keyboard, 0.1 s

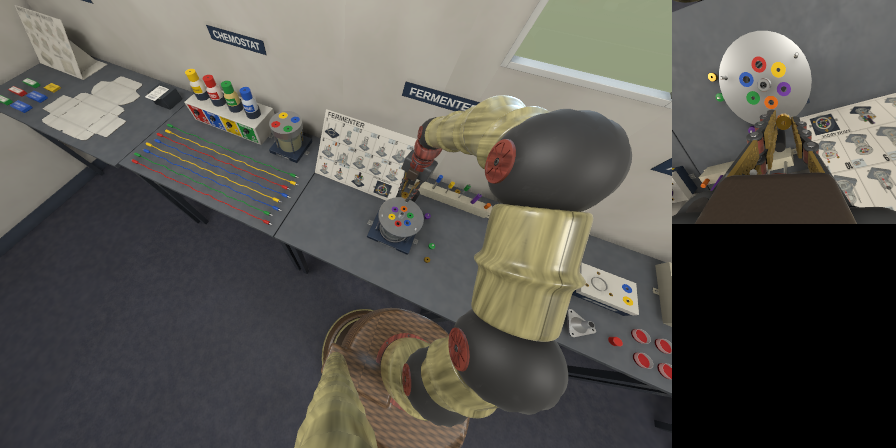R 265 726 484, 0 100 -1, -78 1 63, 24. Base. Camera 1722, 0 90 44, 100 0 0

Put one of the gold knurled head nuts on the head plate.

> d4 f3 s3 q3 x10
